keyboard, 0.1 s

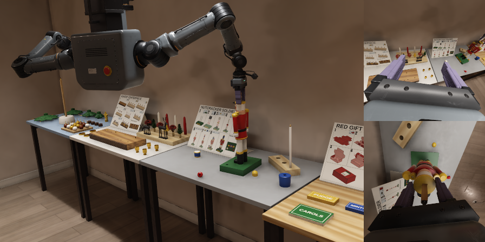R 287 367 1890, 0 100 0, -46 1 -89, 54. L -562 104 2333, 81 48 33, 37 0 -93, 94. Base. Camera 1532, -2 23 97, 100 7 0

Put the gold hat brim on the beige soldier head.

R> z16
